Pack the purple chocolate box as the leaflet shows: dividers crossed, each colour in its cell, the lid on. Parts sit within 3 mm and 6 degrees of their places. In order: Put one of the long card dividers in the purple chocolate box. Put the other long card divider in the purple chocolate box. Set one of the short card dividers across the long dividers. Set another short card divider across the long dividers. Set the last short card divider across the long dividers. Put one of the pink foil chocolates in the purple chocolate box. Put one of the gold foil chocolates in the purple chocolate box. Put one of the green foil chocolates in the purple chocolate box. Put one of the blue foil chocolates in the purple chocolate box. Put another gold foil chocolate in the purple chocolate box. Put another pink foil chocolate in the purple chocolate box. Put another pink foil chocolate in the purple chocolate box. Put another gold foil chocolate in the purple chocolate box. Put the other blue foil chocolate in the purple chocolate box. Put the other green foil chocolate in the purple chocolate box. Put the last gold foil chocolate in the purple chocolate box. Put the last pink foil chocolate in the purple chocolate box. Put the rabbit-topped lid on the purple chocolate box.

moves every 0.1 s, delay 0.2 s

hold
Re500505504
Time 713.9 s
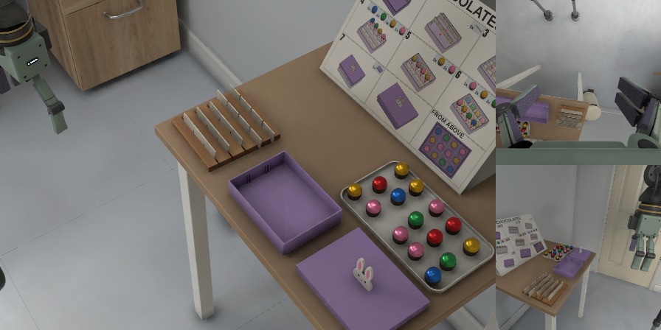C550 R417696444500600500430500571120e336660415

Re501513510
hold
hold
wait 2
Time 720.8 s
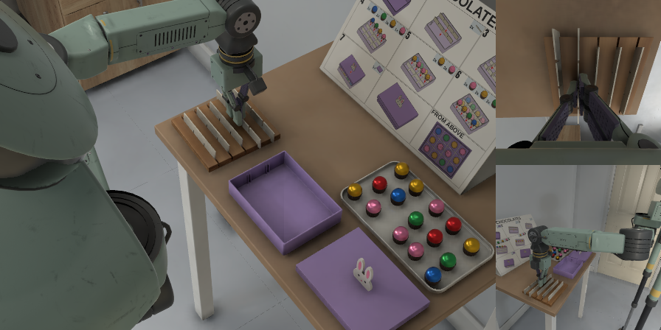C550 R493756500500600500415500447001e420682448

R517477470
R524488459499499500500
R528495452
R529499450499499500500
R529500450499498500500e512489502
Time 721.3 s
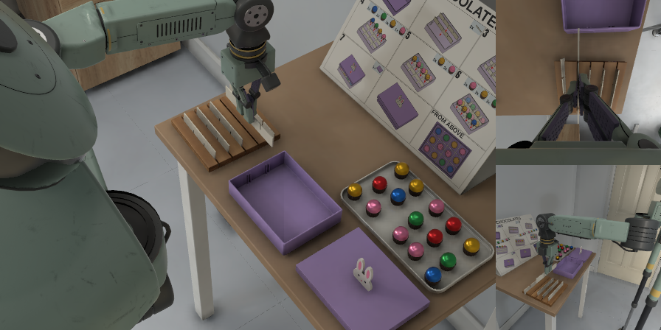C550 R500743488500600501416500446001e420674446

R529501450
R527502453500499500500
R525504457
R518507469
R510509483
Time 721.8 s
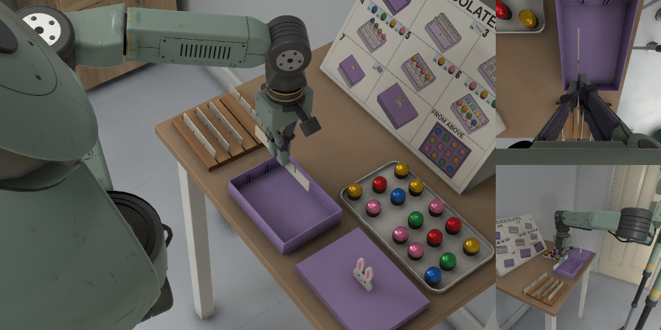C550 R515743461500600501417500444001e426669448

R504508493
R501506498
hold
R500502501
hold
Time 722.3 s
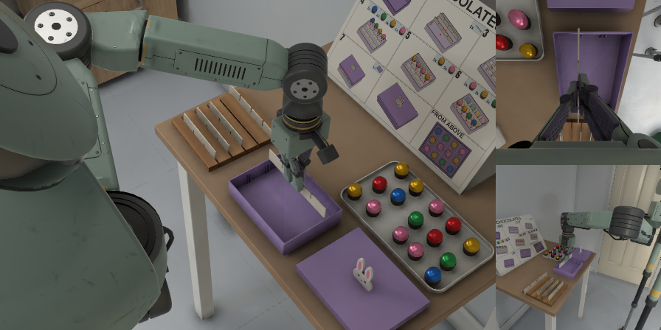C550 R520747452500600500417500444001e431670449

hold
hold
R498500500500499500500
R497500500
R498500500502499501500
R500501500504499502500
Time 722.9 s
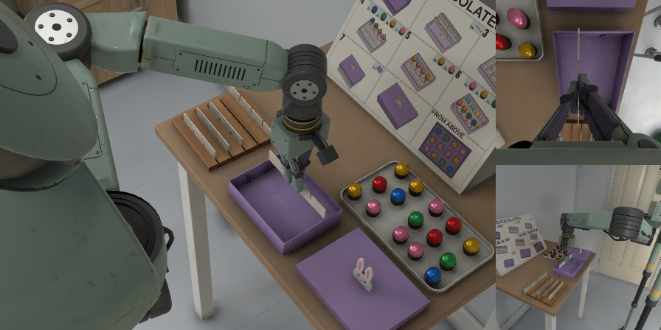C550 R520747452500600500417500444001e431670449

R501504499504500500500
R500507498504500496500
R498507498504500491500
R496505499503501488500
R497504500502500490500
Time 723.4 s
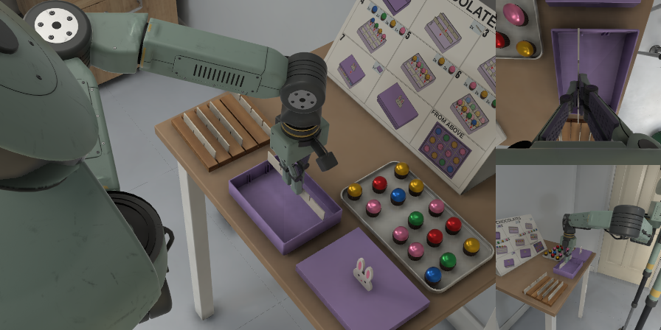C550 R519749452501600506418504442001e430669449

R499503500502500495500
R500502499
R498501499500500500500
R498501499499500501500
R499501499498500502500
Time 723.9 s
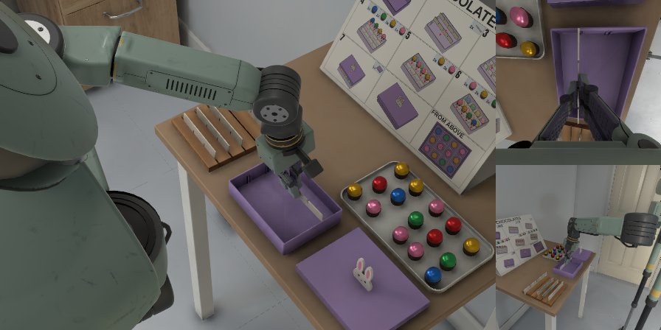C550 R518751451514598510419517443001e421672446

R501501500496500505500
R502501502495500508500
R502502502494500509500
R502502502495500508500
R502501501497500504500
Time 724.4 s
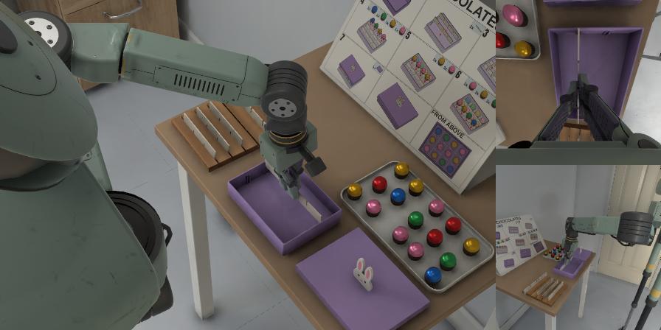C550 R518752451507600505419509443001e425672448

hold
hold
hold
hold
R500505500
R500509500
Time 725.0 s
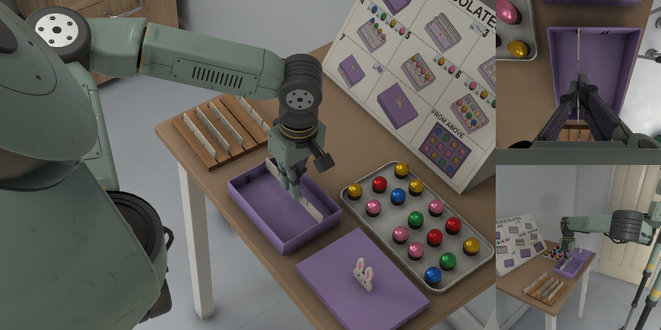C550 R519752452500600500418500442001e430672450

R500510500
R500508500
hold
R500502500500500500510
R500501500500500500508
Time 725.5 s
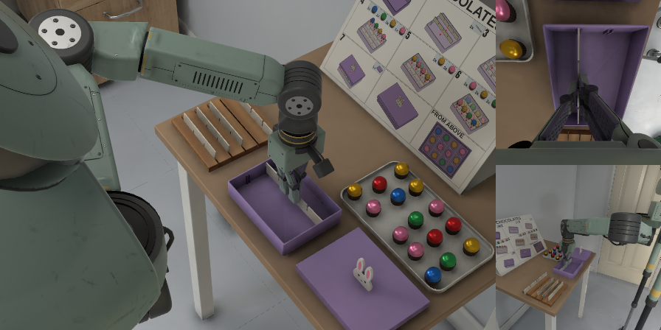C550 R519756452500600500418500442001e430674450

hold
hold
hold
hold
hold
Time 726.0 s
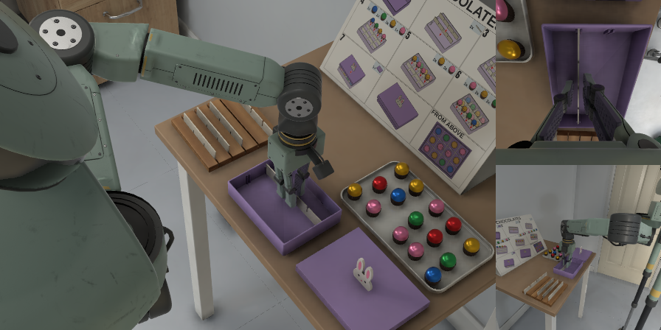C550 R519756452500600500418500442016e431674451

hold
hold
R499491502
R497482506
R492477520500501500500
R487479536
